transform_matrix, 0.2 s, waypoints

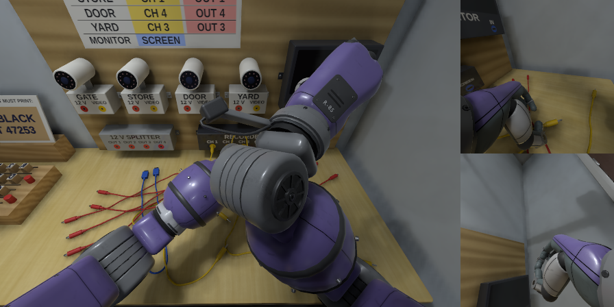R 474 -145 407, 91 -32 -27, 0 -64 77, 0, tips 17 39 106, 20 51 107, 6 44 68, -10 41 60. L 474 -164 44, -35 -29 -89, -63 77 0, 13, tips 17 -27 107, 17 -67 108, 7 -44 74, -10 -40 67. Base. Head 0 43. Camera 177 0 514, 74 0 -68, 0 -100 0
right matrix: 0.420 0.004 0.908 0.474 0.696 -0.643 -0.319 -0.145 0.583 0.765 -0.273 0.407; gripper: 0.000; thumb: 0.017 0.039 0.106; index: 0.020 0.051 0.107; middle: 0.006 0.044 0.068; ring: -0.010 0.041 0.060
left matrix: -0.691 -0.633 -0.349 0.474 -0.565 0.774 -0.286 -0.164 0.451 -0.001 -0.892 0.044; gripper: 0.013; thumb: 0.017 -0.027 0.107; index: 0.017 -0.067 0.108; middle: 0.007 -0.044 0.074; ring: -0.010 -0.040 0.067
base: 0.000 0.000 0.000
head: -0.001 0.742

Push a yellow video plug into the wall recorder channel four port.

right matrix: 0.420 0.004 0.908 0.474 0.696 -0.643 -0.319 -0.144 0.583 0.766 -0.273 0.407; thumb: 0.017 0.040 0.105; index: 0.020 0.049 0.107
left matrix: -0.696 -0.627 -0.351 0.470 -0.559 0.779 -0.283 -0.167 0.451 -0.001 -0.892 0.034
